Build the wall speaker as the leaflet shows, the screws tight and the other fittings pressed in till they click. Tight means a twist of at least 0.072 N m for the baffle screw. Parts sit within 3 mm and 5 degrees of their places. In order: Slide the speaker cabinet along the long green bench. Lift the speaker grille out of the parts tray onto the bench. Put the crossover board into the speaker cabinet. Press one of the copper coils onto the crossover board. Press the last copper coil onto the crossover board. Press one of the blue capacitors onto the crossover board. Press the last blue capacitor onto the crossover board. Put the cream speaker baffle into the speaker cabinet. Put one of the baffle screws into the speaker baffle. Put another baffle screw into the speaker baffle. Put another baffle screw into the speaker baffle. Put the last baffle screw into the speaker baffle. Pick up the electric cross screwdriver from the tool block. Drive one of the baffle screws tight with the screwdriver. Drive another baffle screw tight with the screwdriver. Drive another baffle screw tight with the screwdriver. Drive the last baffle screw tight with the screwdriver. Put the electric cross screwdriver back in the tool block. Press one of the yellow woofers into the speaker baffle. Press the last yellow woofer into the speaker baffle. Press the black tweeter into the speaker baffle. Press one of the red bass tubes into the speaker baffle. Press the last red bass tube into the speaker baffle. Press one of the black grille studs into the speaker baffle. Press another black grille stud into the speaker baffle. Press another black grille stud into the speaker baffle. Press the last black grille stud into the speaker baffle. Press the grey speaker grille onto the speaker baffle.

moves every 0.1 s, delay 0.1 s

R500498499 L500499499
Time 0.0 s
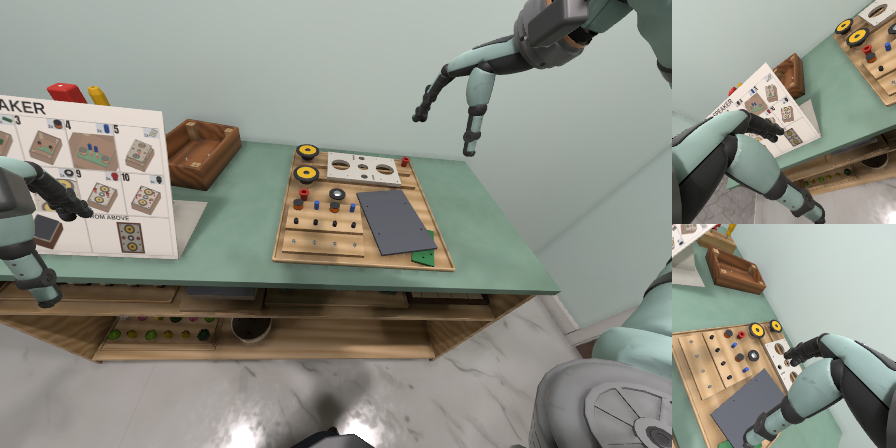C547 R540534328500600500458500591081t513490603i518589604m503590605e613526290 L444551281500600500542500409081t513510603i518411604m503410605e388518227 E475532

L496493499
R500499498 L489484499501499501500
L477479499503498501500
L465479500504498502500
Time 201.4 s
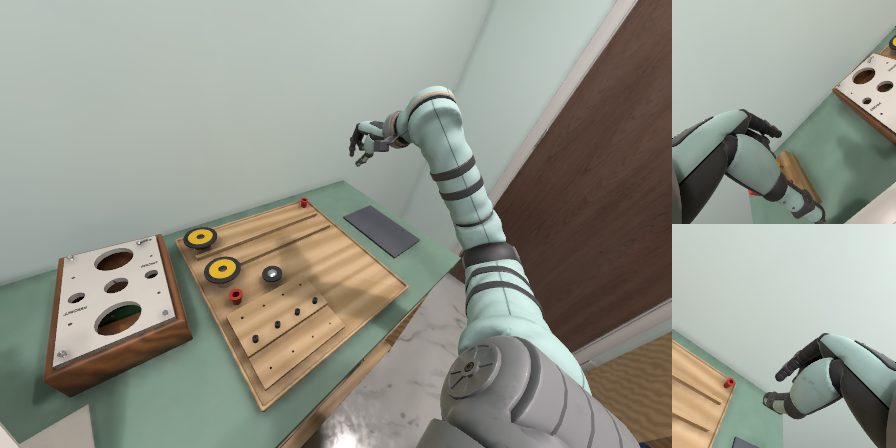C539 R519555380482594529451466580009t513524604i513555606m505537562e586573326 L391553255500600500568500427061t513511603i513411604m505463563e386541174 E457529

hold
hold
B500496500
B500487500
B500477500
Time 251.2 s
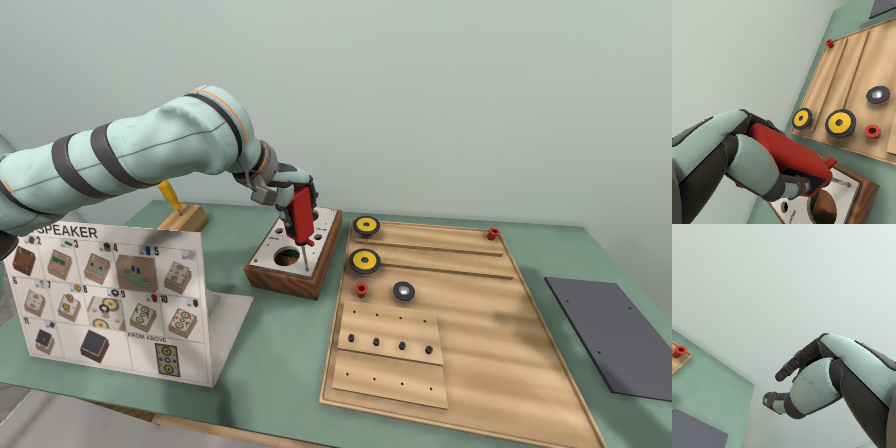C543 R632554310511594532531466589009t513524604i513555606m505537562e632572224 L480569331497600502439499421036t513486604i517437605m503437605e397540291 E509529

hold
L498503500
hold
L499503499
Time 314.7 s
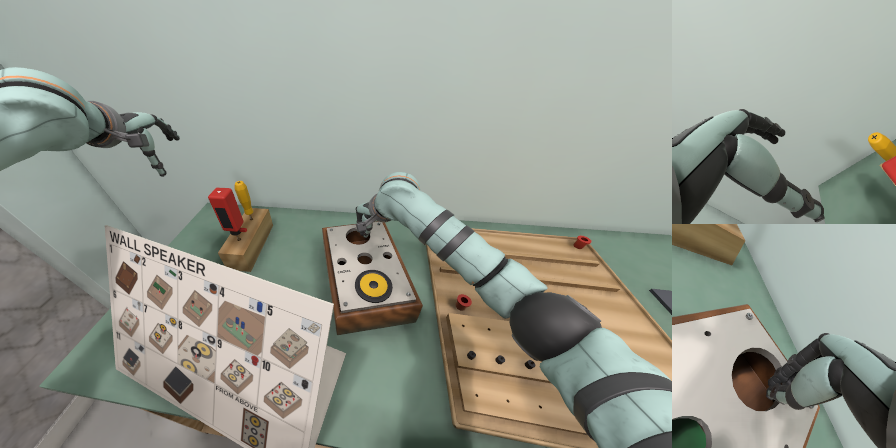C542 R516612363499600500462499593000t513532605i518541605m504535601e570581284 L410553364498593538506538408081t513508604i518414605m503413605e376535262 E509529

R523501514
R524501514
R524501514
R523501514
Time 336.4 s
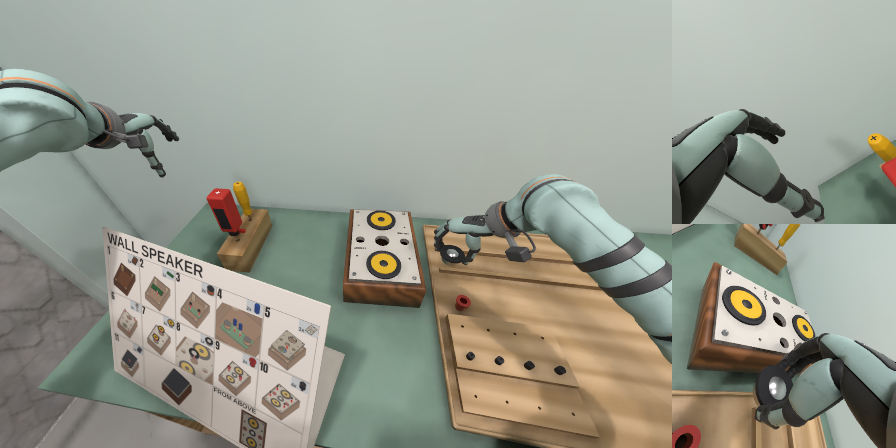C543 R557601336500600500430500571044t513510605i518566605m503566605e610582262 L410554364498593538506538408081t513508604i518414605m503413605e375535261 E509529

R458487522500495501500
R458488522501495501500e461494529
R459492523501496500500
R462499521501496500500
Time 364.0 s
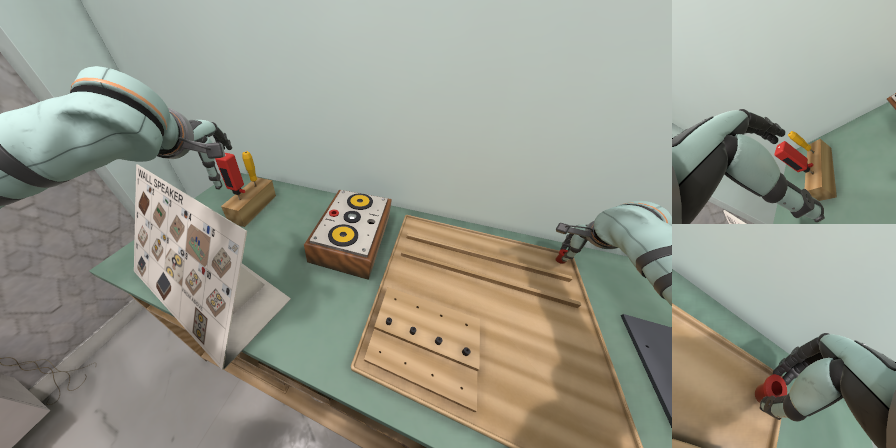C543 R645623352501600500561500579025t513518605i518556606m504556606e613577260 L443554351498594535506535406081t513508604i518414605m503413605e383537275 E509529

Rt501509499
Ri499495498m500498499
hold
hold
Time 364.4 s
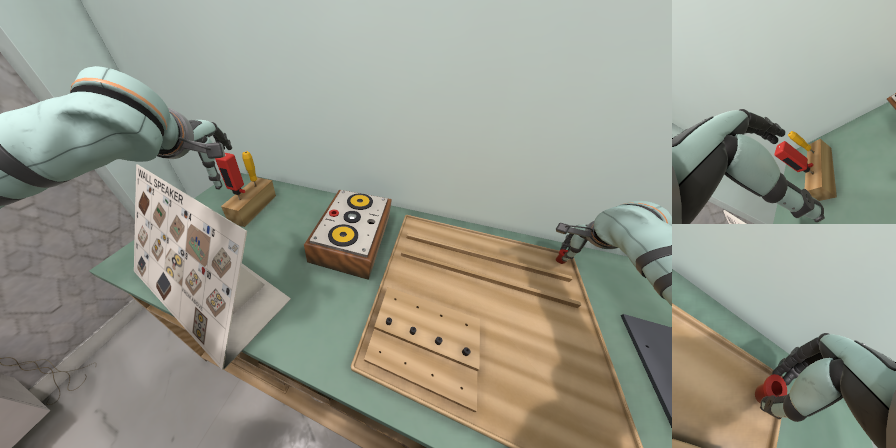C543 R645623352501600500561500579024t513519605i518555606m504556605e613577260 L443554351498594535506535406081t513508604i518414605m503413605e383537275 E509529

R498486499 L496488498
R494475499 L489479496
R480473501501497500500 L473484492
R464476505500493500500 L459493488
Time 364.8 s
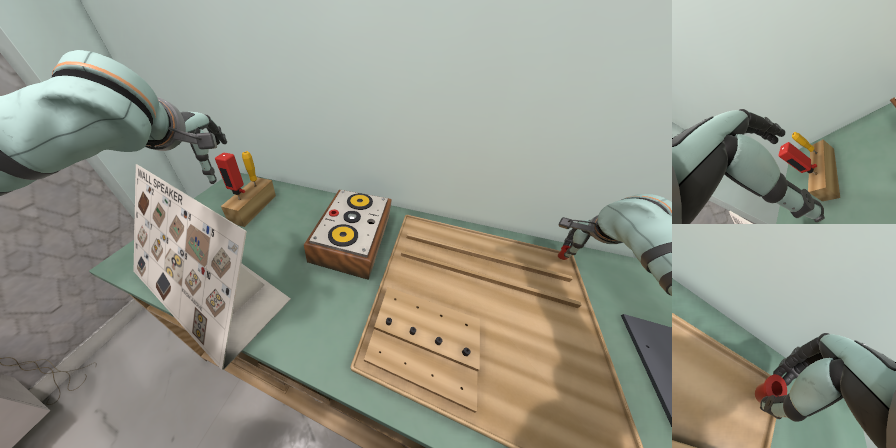C543 R643618352501600500561500579024t513519605i517555605m504556605e614576260 L441549351498594535506535406081t513508604i518414605m503413605e382535273 E509529

R454481507500492500500 L452498486
R450486507500491500500 L453502488
R450489508500491501500 L466510491
R451491508500491501500 L482515495500501500500
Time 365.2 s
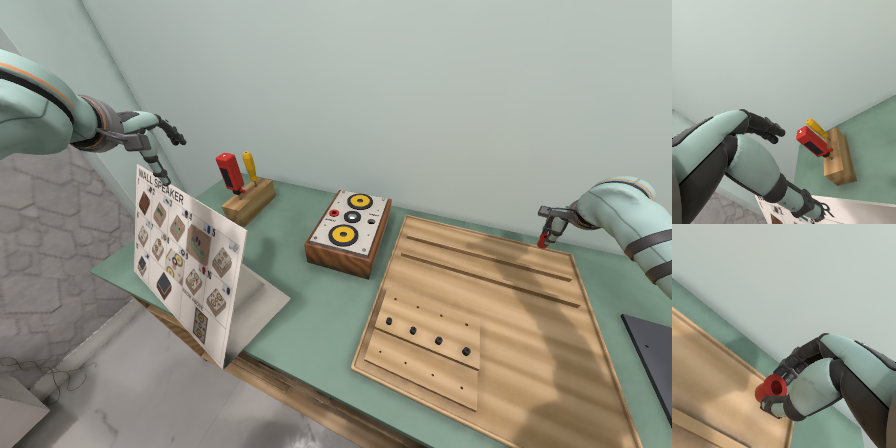C542 R625610355501600501551499586023t513519605i517555605m504555605e614576260 L422549346498594535506535406081t513508604i518414605m503413605e374530254 E509529

R451492508500491501500e489499513 L493511498
R451491508500491500500
R451490508500491500500
R451490508500491501500
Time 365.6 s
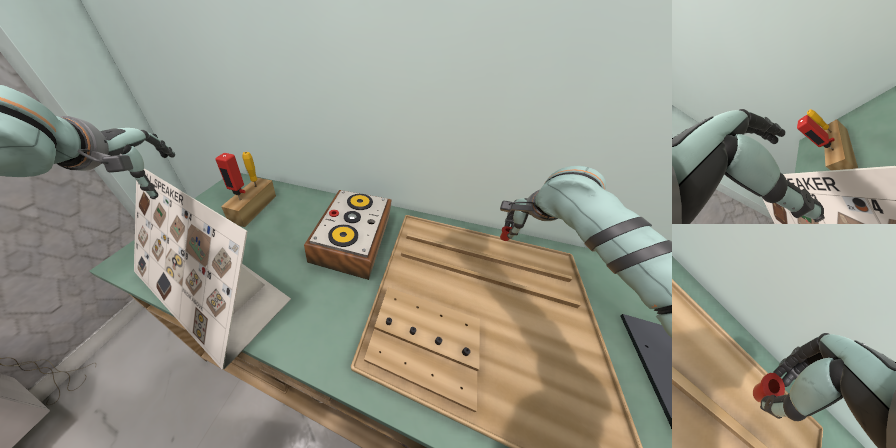C542 R603607359501600501539499592023t513520605i517556605m504554605e609577265 L417554345498594535505535406081t513508604i518414605m503413605e373528248 E509529

R450490508500491501500
R451490507500491500500
R452491507500491500500
R451491507500491501500
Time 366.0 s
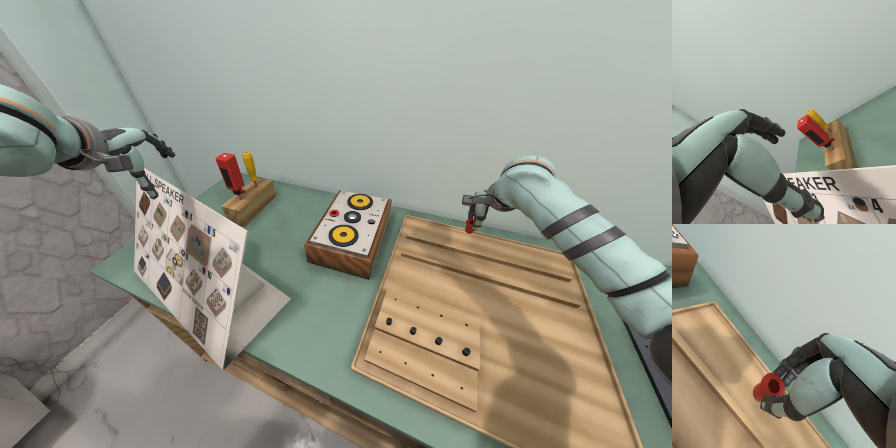C542 R581603363501600500526499597023t513520605i517556605m504554605e601577272 L417554345498594535505535406081t513508604i518414605m503413605e373528248 E509529

R451490508500491501500
R452490508500491500500
R451490507500491500500
R451491507500491500500
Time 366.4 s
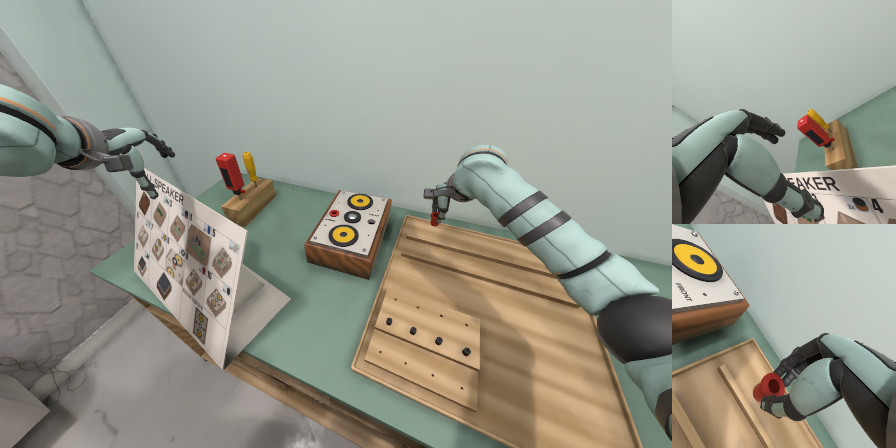C543 R558600367500600500512500599023t513520605i517556605m504554605e590575280 L417554345498594535505535406081t513508604i518414605m503413605e373528248 E509529

R452491507501491501500
R452490507501491501500
R452493507500491500500
R455497507500492500500
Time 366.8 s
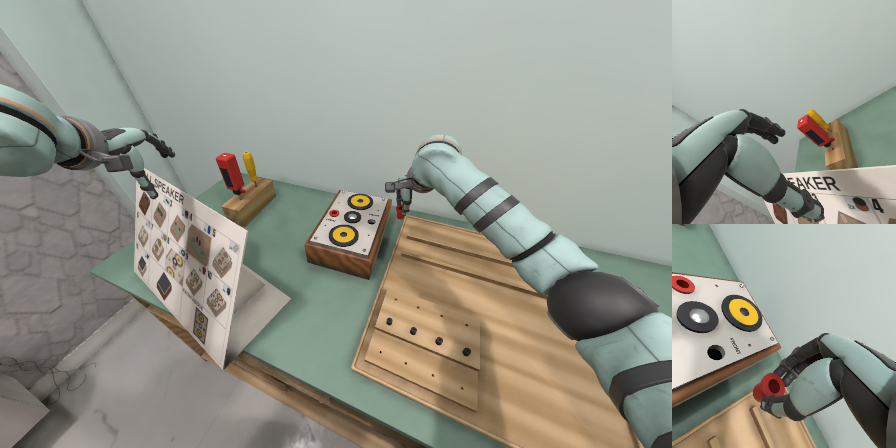C543 R536596370500600500498500600023t513520605i517556605m504554605e576571286 L417554345498594535505535406081t513508604i518414605m503413605e373528248 E509529

R466504505501494501500
R479509502501496501500t500507499i500494499
R491506500
hold
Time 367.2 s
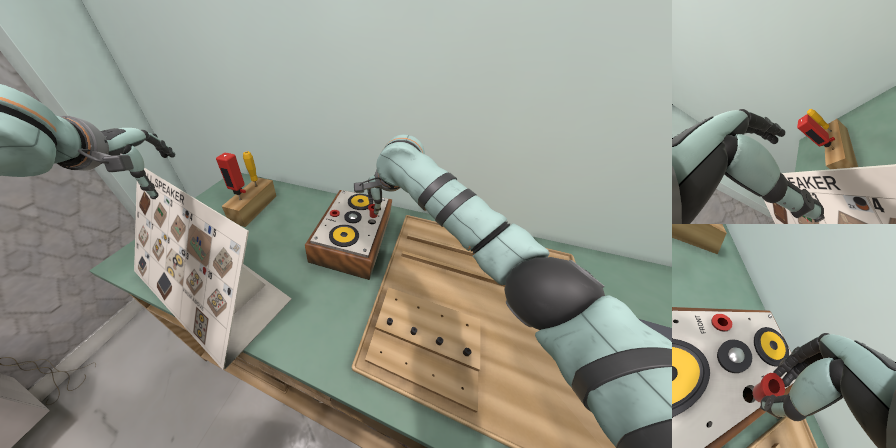C543 R521598373500600500488500599023t513520605i518556606m504554605e564568288 L417554345499594535505535406081t513508604i518414605m503413605e373528248 E509529

R501499498
hold
hold
hold
hold
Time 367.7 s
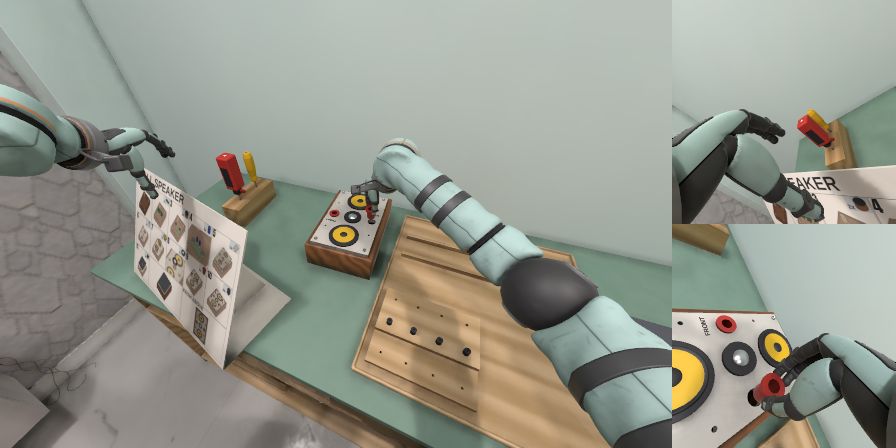C543 R520599373500600500488500599022t512520605i518556606m504554605e563569288 L417554345499594535505535406081t513508604i518414605m503413605e373528248 E509529

R502498498 L502498499
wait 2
L501498498
hold
R502502499
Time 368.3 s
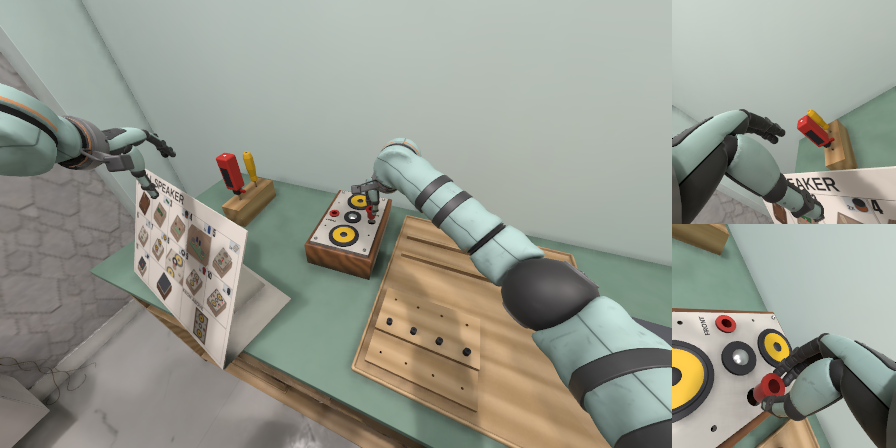C543 R520599373500600500488500599022t512520605i518556606m504554605e563569288 L417554345499594535505535406081t513508604i518414605m503413605e373528248 E509529

R502508501500499499500
R501510501 L501498499
R501508499
R501507498
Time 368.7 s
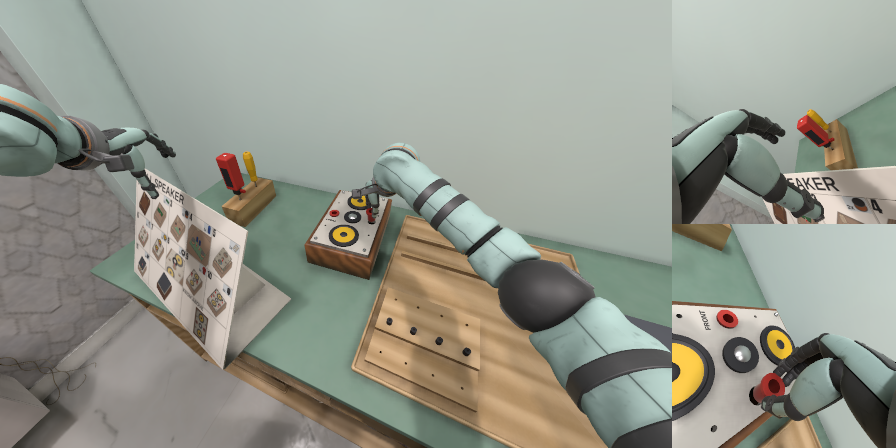C543 R520602374501600500487500599022t512520605i518556606m504554605e562569288 L417554345498594535505535406081t513508604i518414605m503413605e373528248 E509529

R501507498
R501508498t502507499
R501510498
R501508498
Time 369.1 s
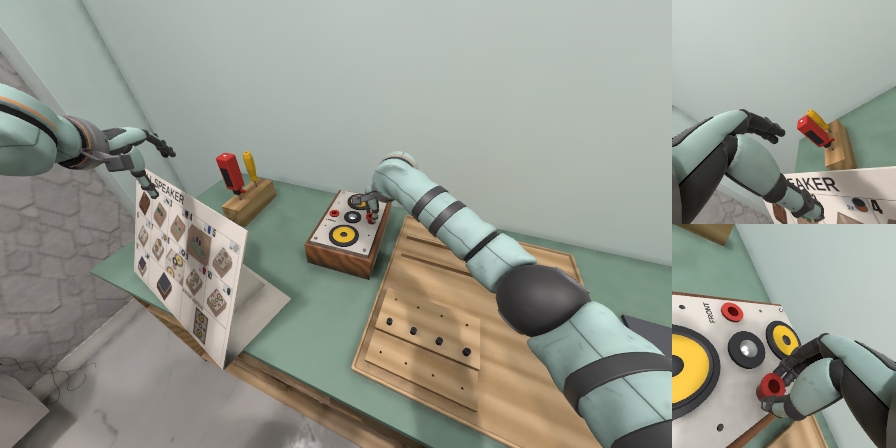C543 R520606374501600500487500599022t512520605i518556606m504554605e562572288 L417554345499594535505535406081t513508604i518414605m503413605e373528249 E509529

hold
R500500499
hold
hold
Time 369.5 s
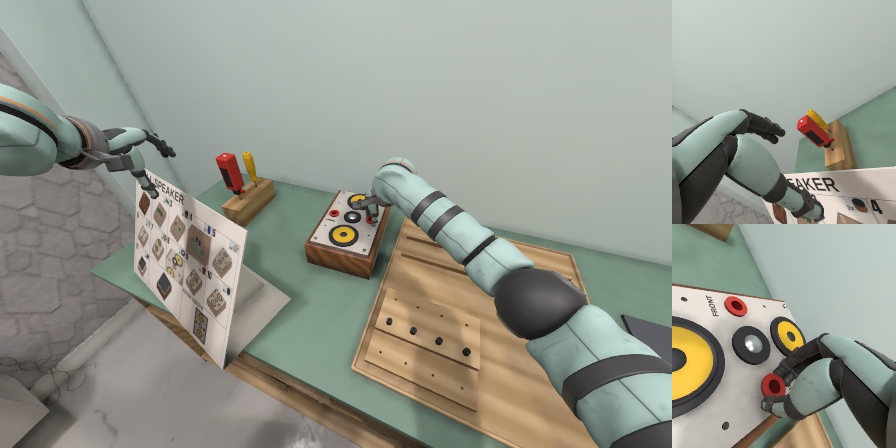C543 R520609374501600500487500599023t512520605i518556606m504554605e562573287 L417554345499594535505535406081t513508604i518414605m503413605e373528249 E509529

Rt501504499i500497499
Rt500501500i500501500
Rt500499500m500501500
Rt500499500i500502500m500502500
R501498498t501498500i500502500m500503500
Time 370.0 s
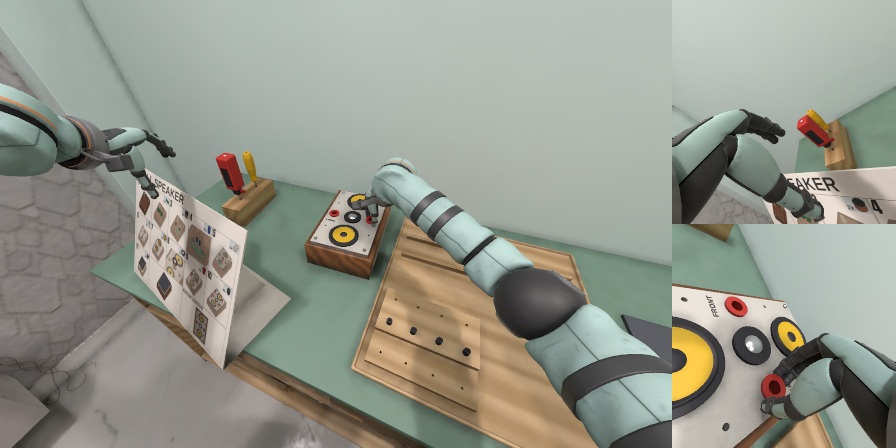C543 R520609374501600500487500599025t511518605i518557606m504555605e562573287 L417554345499594535505535406081t513508604i518414605m503413605e373528249 E509529

Rt501497500i500503500m500504500
Rt501493499i500509499m500509500
Ri500509499m500509500
Rt500497500i500506500
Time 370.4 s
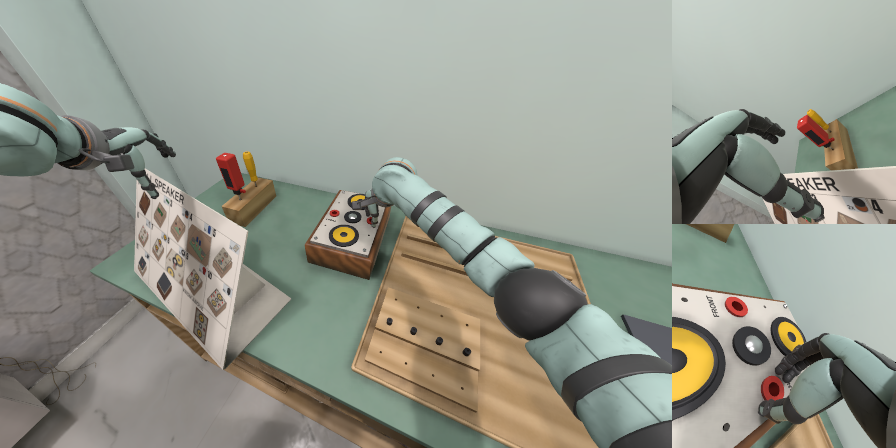C543 R520609374501600500487500599036t512513605i518563605m504562605e562573287 L417554345499594535505535406081t513508604i518414605m503413605e373528248 E509529

hold
hold
hold
R501496497
R501491495499500500500
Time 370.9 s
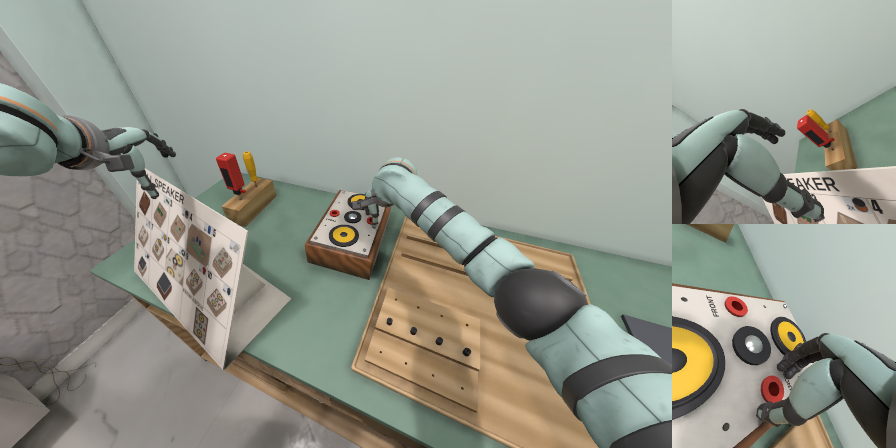C543 R520609374501600500487500599042t512512605i518567606m504566605e562573287 L417554345499594535505535406081t513508604i518414605m503413605e373528248 E509529

R501490491496500500500
R502494486494500499500
R503498485494500499500e505498500
R502501487495500500500
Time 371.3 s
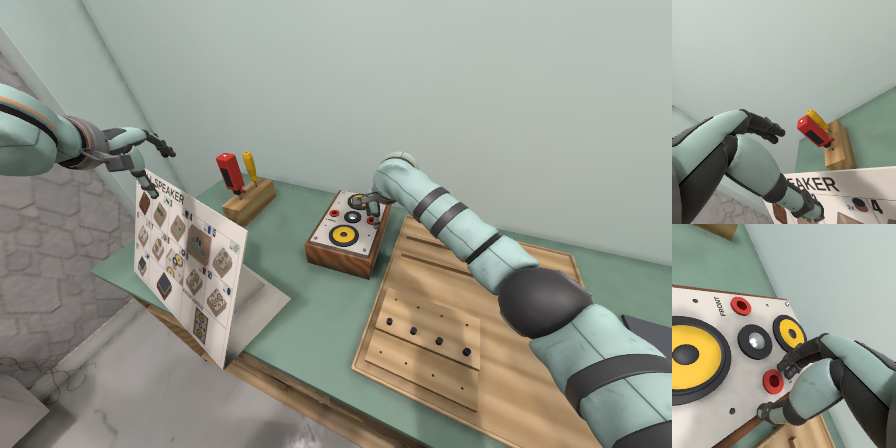C543 R521607370502600494487506599042t512512605i518567606m504566605e563572287 L417554345499594535505535406081t513508604i518414605m503413605e373528248 E509529

R501503491497500500500
R501505495
R501507497
R501510498m500500501
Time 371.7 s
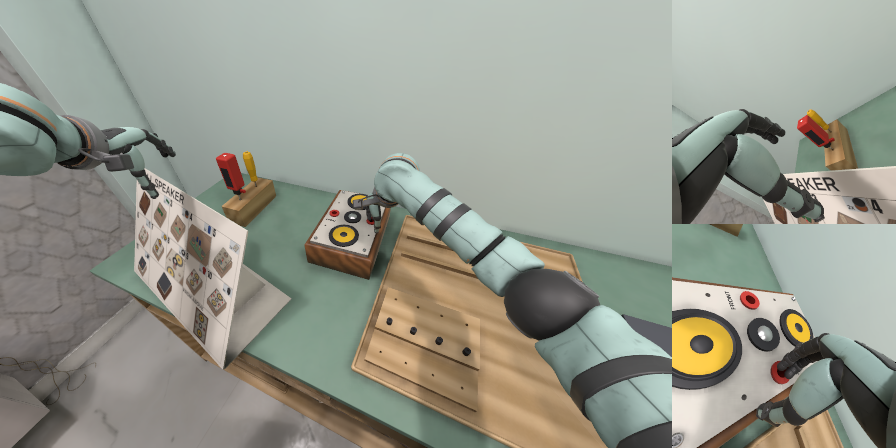C542 R521608367501600491487509599043t512512605i518568605m504566605e565573287 L417553345499594535505535406081t513508604i518414605m503413605e373528249 E509529

R502513499i500498500
R502516499m500501501
R502517499
hold
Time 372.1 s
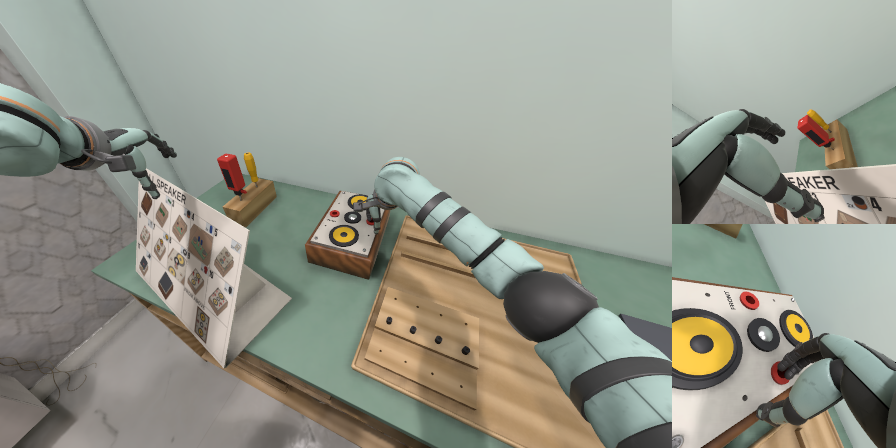C542 R521609369501600493487507599042t512512605i517567605m503565605e565574288 L418554346499594535505535407081t513508604i518414605m503413605e373528251 E509529

hold
R502507498i501498501m500503502
R502498498
R502490498496499499500
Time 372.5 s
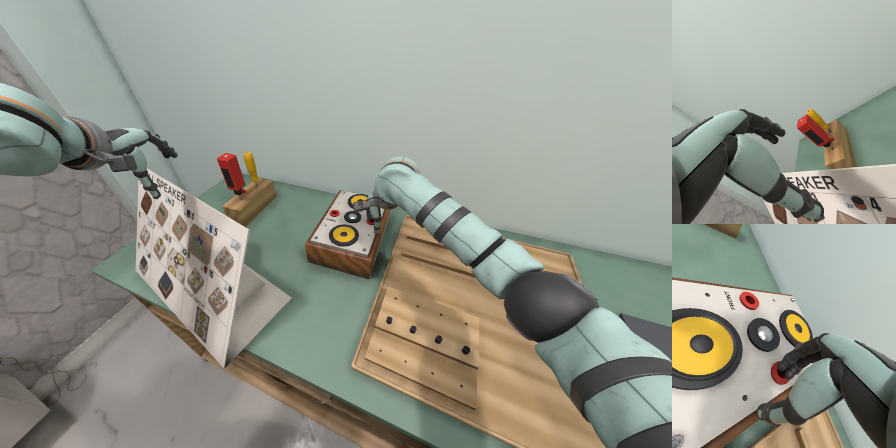C542 R521608368501600493487507599042t512512605i518567605m504565605e565574288 L418554346499594535505535406081t513508604i518414605m503413605e373528251 E509529

R501483497m500503501
R500484497i499500500m500501500
Ri499501500m500499499
hold
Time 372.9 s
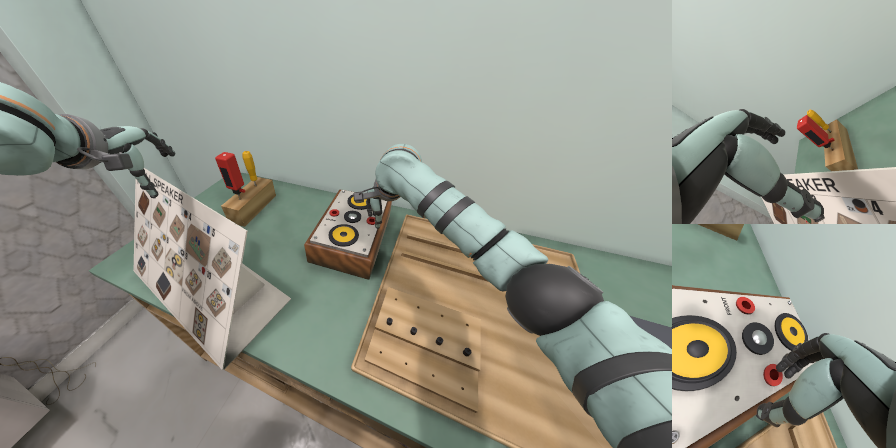C543 R521603367502599490486510599042t512512605i518565605m503568606e565571287 L417553344499594535505535406081t513508604i518414605m503413605e373528248 E509529

Ri500501500
R501499499
hold
Ri500502500m500499500
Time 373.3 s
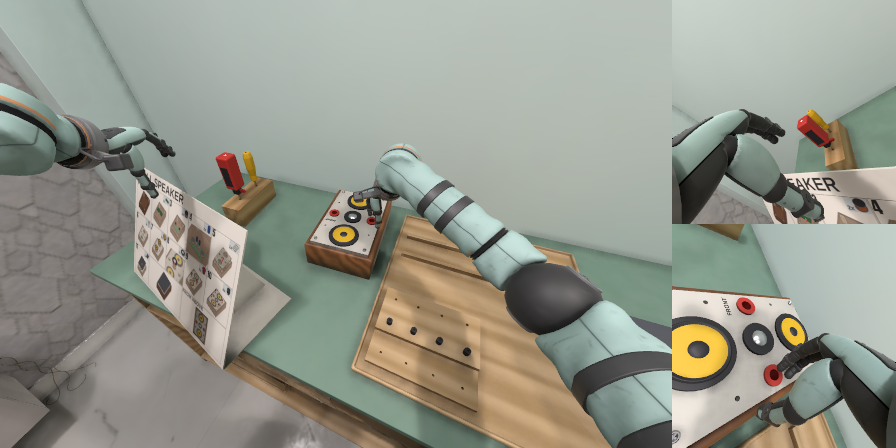C543 R521603367502599490486510599042t512512605i518566605m504567605e565570287 L417553345499594535505535406081t513508604i518414605m503413605e373528248 E509529

Rt500495500i499507501m500491496
Rt500487500i497515500m500478483
Rt501481499i496518499m501473468
Rt501483498i497515497m502481465
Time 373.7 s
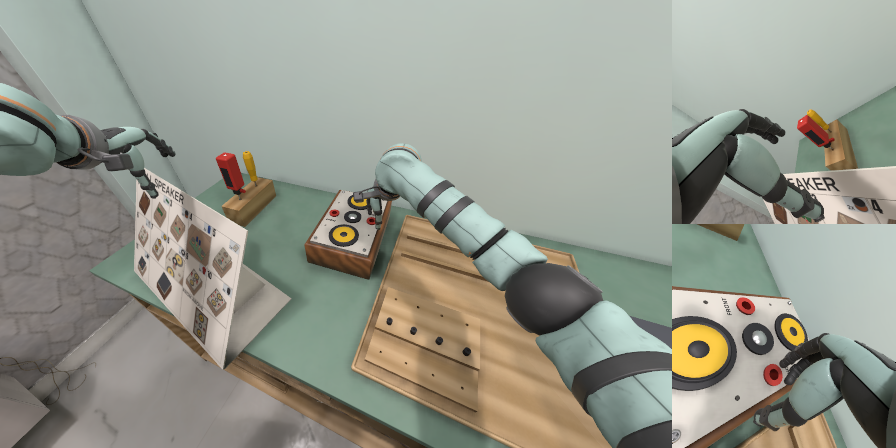C543 R521603367502599490486510599048t512504605i516578606m503550594e565571288 L417553345499594535505535406081t513508604i518414605m503413605e373528248 E509529

Ri498508498m501492476
hold
Rm500500496
hold
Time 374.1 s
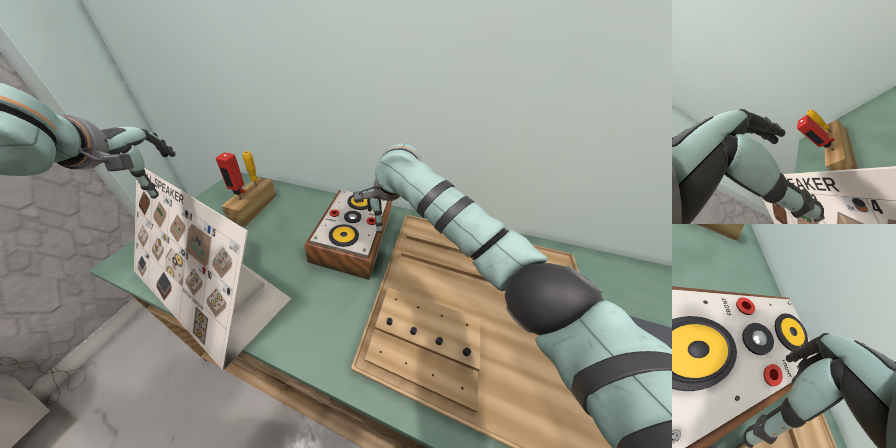C543 R521603367502599490486510599060t513490603i513589604m505536563e565571288 L417553345499594535505535406081t513508604i518414605m503413605e373528248 E509529

R501496497t500508501i500497501
R501488493501500499500t500514501i500491501
R501482485501499498500t500515501i500489501
R501487469502496496500t500513500i500488500
R502496455504494494500t500513500i500488500
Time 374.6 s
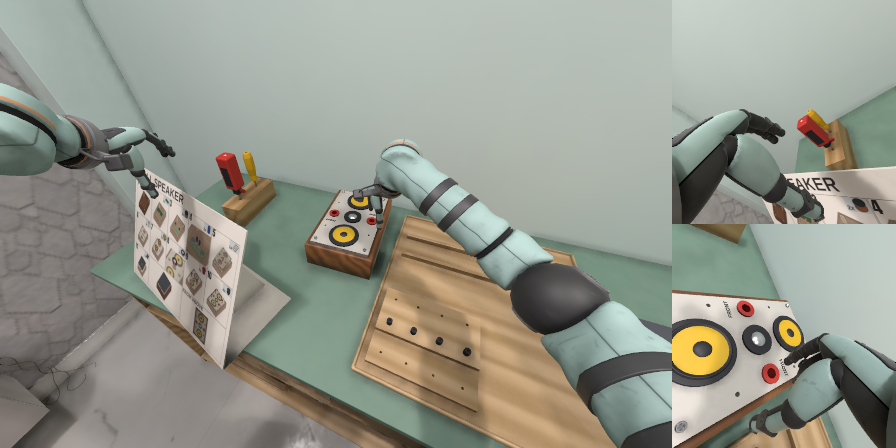C543 R521599364504600491486509599044t513502604i513580605m505537563e567571287 L417553345499594535505535406081t513508604i518414605m503413605e373528248 E509529

R502503449504494493500t500514500i500487500
R502507448503494492500t500512500i500487500
R501510448503493492500i500489500
R501511448503493493500t501511498i501487498m500500499
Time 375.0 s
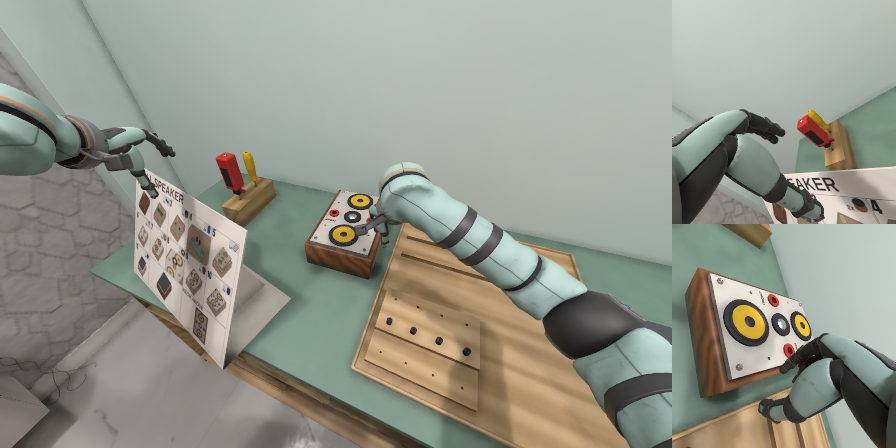C543 R522600344514599499478504597020t513518605i513565605m505537563e580579282 L417553345499594535505535406081t513508604i518414605m503413605e373528249 E509529

R501511448503494493500t500499500i500499500
R502513448503494492500t500505499i500494499
R502515450503494492500t502522492i503478492m500500498
R501518456503495493500t499498501i499501501m500500501
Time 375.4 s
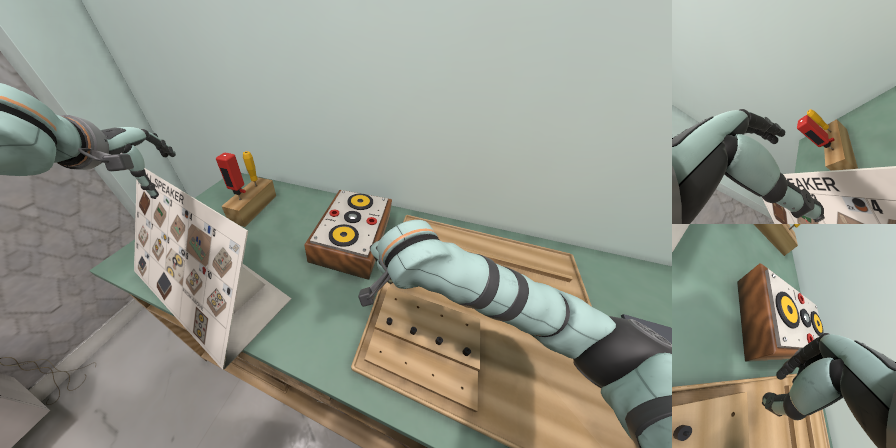C543 R523605321525597508468501595011t513523604i513556605m505537562e588586276 L417553345499594535505535406081t513508604i518414605m503413605e373528249 E509529

R501520469502496495500t499492502m500500501
R501519481i498512503
R500511491500499499500
hold
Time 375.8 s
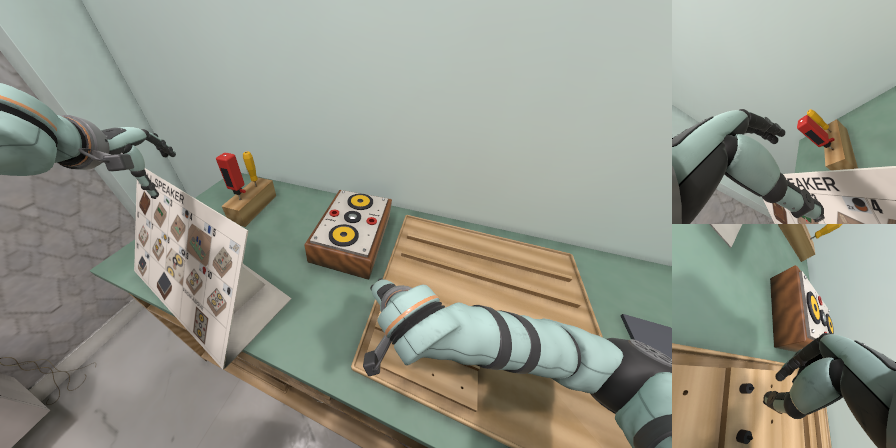C542 R523614308531594513463499593010t513524604i513556605m505537562e590591272 L417553345499594535505535406081t513508604i518414605m503413605e373528249 E509529

Rt500499500
R501498498
hold
R501500499
R501506500499500500500
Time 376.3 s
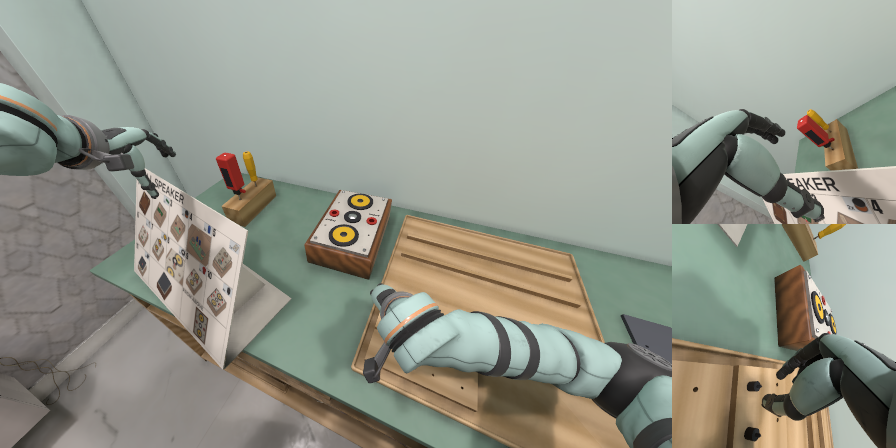C543 R523615307532594514462499593013t513522604i513557605m505537562e590592271 L417554345499594535505535406081t513508604i518414605m503413605e373528249 E509529

R502511501
R502511500
R501510499
R500509499
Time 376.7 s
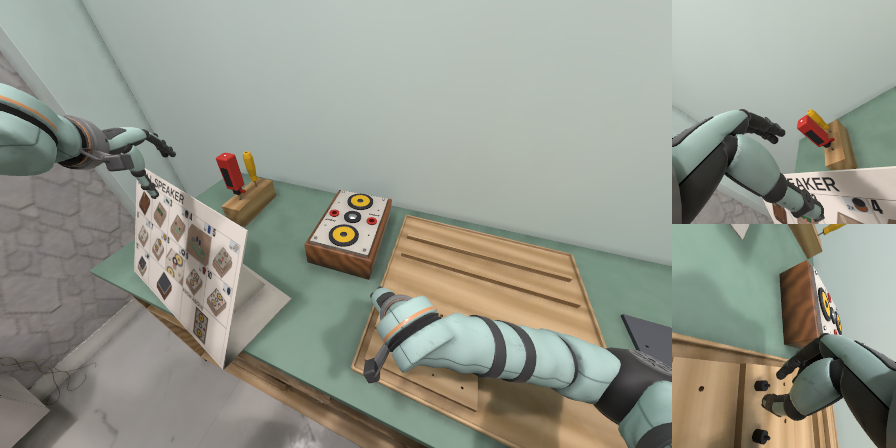C543 R524619308532594513462500593013t513522604i513557605m505537562e591594270 L417554345499594535505535406081t513508604i518414605m503413605e373528249 E509529

R500508499
hold
R501500499
hold
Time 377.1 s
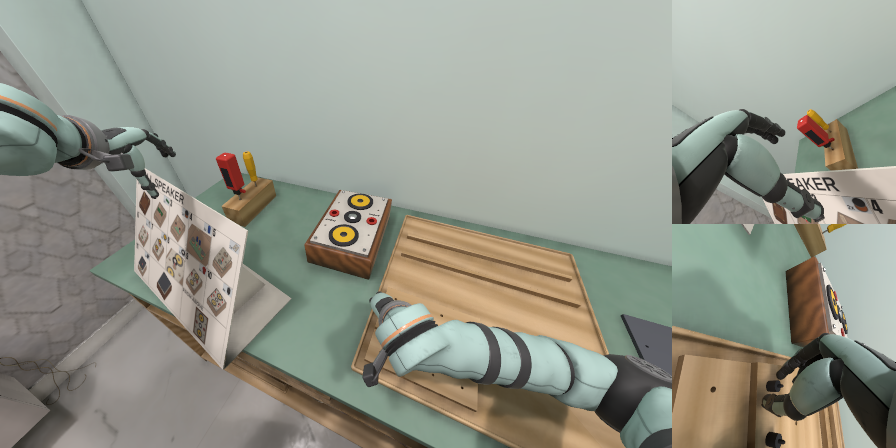C543 R524623308532594513462500593013t513522604i513557605m505537562e591595268 L417553345499594535505535406081t513508604i518414605m503413605e373528249 E509529

hold
Rt500503500i499497500
Rt500505500i499496500
Rt500505500i500495500
Rt500504500i501495500
Rt500504500i501495500
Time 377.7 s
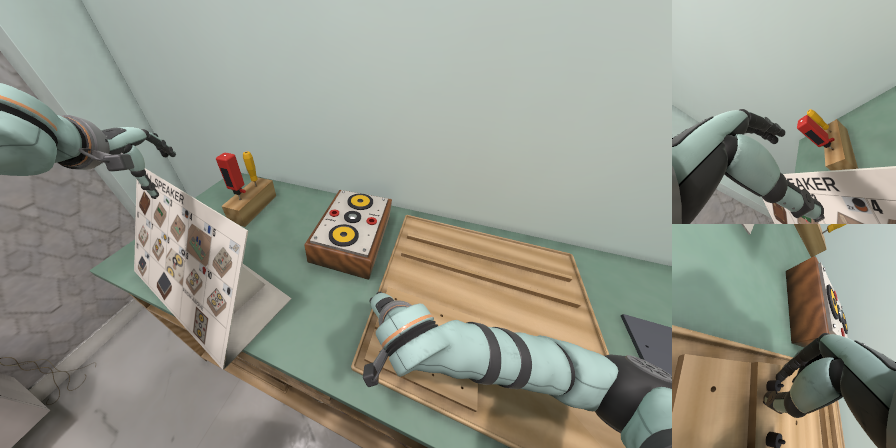C543 R524623308532594513462500593007t513526604i513553605m505537562e591595268 L417554345499594535505535406081t513508604i518414605m503413605e373528249 E509529

Rt500504500i500495500
Rt500504500
Rt500503499i500496499
Rt500505498i501494498m500500497
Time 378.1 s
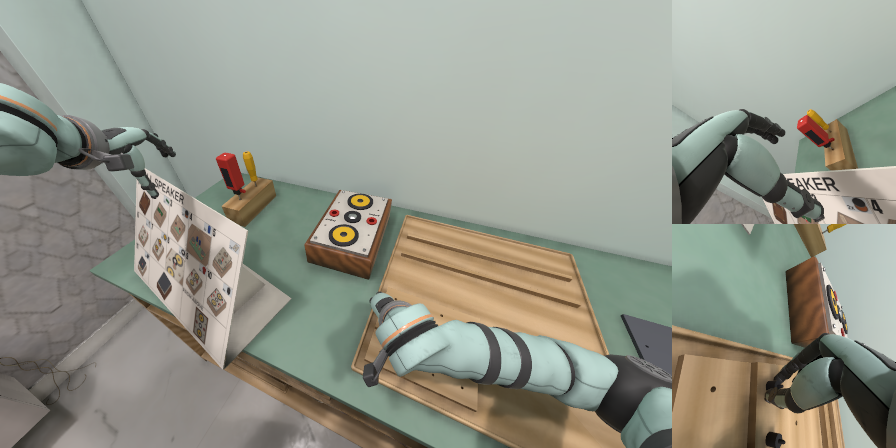C542 R524623308532594513462500593002t513529605i513550606m505537562e591595268 L417554345499594535505535406081t513508604i518414605m503413605e373528249 E509529

hold
Rt500507498i501493498
Rm500500497
hold
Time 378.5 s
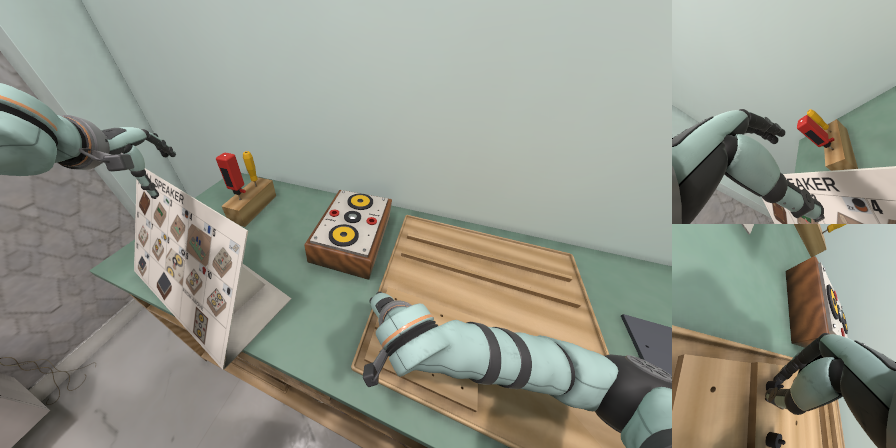C543 R524623308532594513462500593002t513529604i513549606m505537559e591595268 L417554345499594535505535406081t513508604i518414605m503413605e373528249 E509529

R501497498
R501494498m500500498
R500489499
R500485499
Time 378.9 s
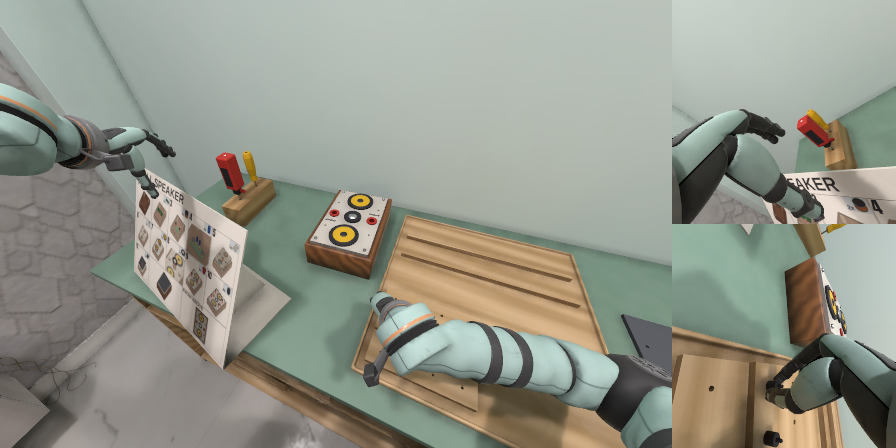C543 R524622307532594513462500593001t513529604i513549606m505537557e591595268 L417554345499594535505535406081t513508604i518414605m503413605e373528249 E509529

R501484499
R501490499
R501496499
hold
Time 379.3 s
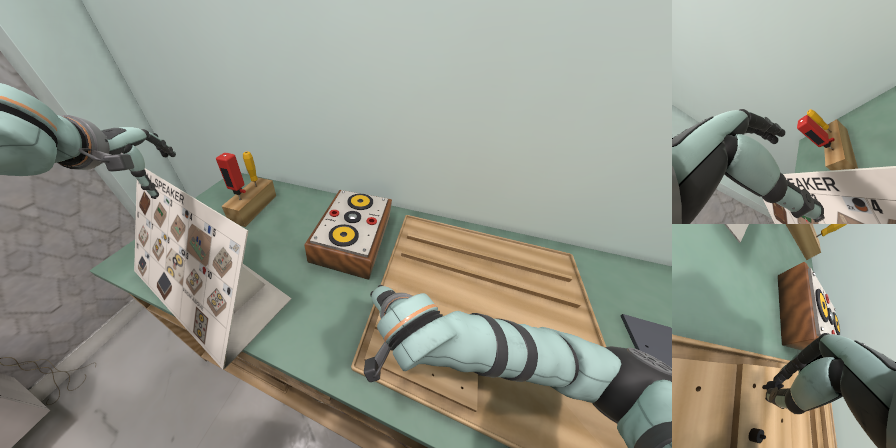C542 R524617308532594513462500593001t512529604i513549606m505537556e591593270 L417554345499594535505535406081t513508604i518414605m503413605e373528249 E509529

hold
R503489503
R506479509500498500500
R511474519500496500500
R516472528500495500500
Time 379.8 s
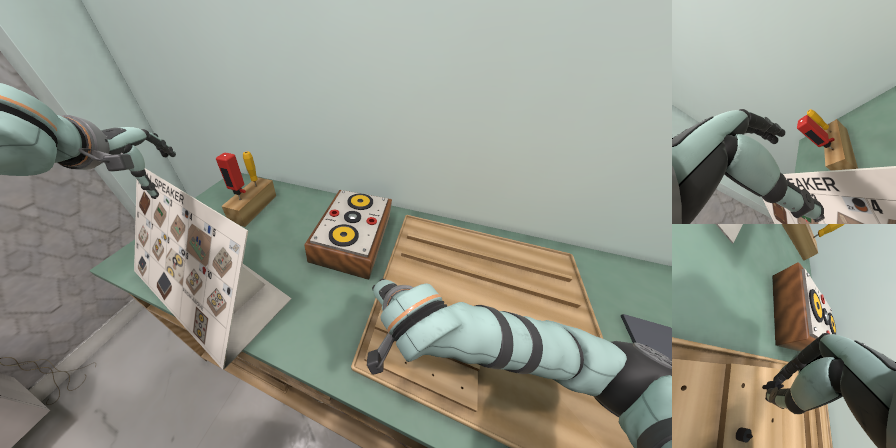C543 R525613310532594513461500592001t512529604i513549606m505537556e591590272 L417553345499594535505535406081t513508604i518414605m503413605e373528249 E509529

R519473533501494500500
R520475535501493500500
R521475536501492500500
R521476537501493500500
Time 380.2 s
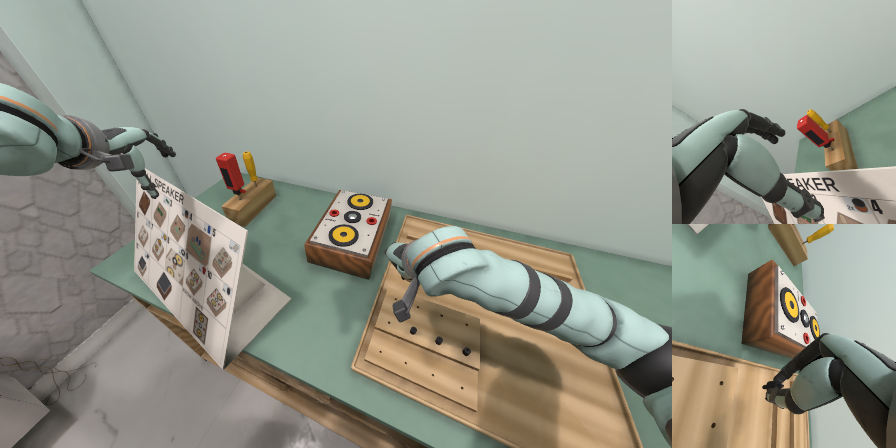C543 R532601325530594516453500588001t512529604i513549606m505537556e597582273 L417554345499594535505535406081t513508604i518414605m503413605e373528249 E509529

R521478537501493500500
R520483535501493500500
R516493527501495500500
R512503518501496500500
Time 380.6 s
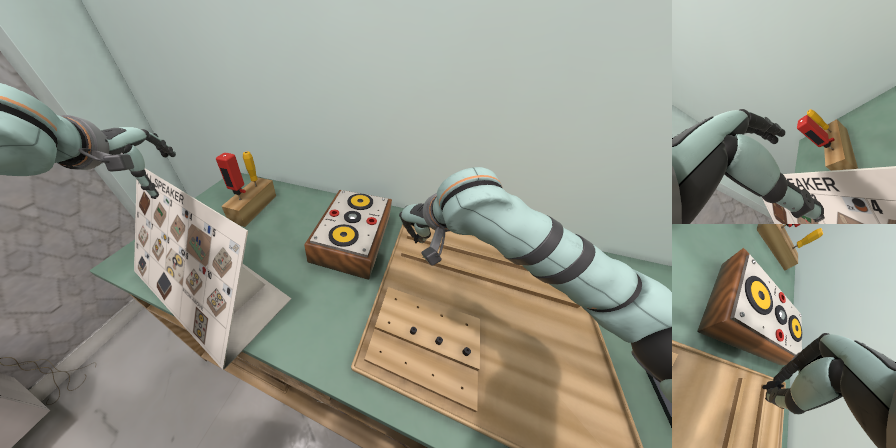C543 R541593342528594519443500582001t512529604i513549606m505537556e599576274 L417554345499594535505535406081t513508604i518414605m503413605e373528249 E509529

R506504508
hold
hold
hold
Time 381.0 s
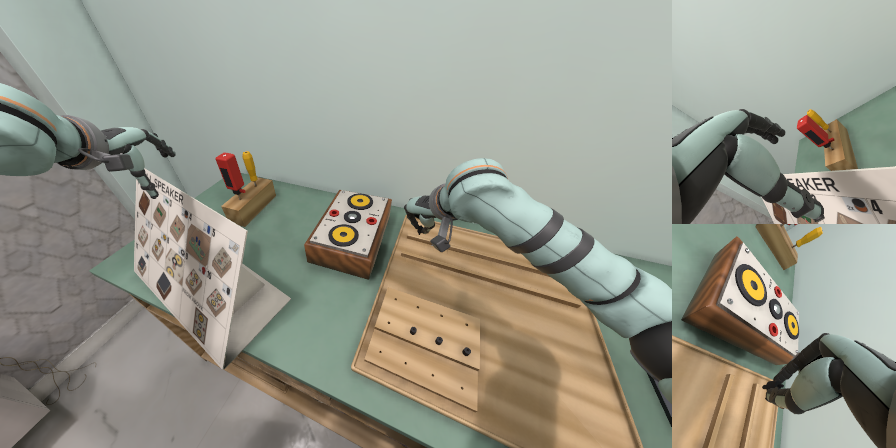C543 R544594347527594521440500580001t512529604i513549606m505537556e599576274 L417553345499594535505535406081t513508604i518414605m503413605e373528248 E509529

hold
B500502499
B501509497
R500498499 B503518493
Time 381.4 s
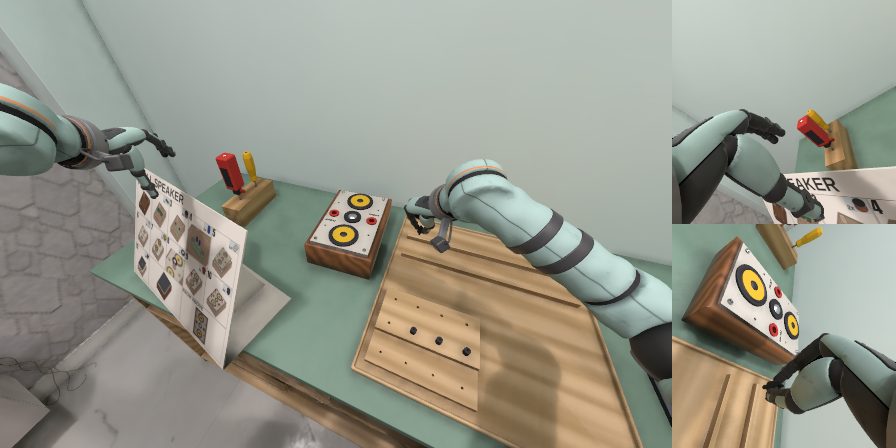C542 R544594347527594521440499580001t512529604i513549606m505537556e597576274 L417553345498594535505535406081t513508604i518414605m503413605e372528249 E509529

B504528490
B505537487
B507545484
B508551481
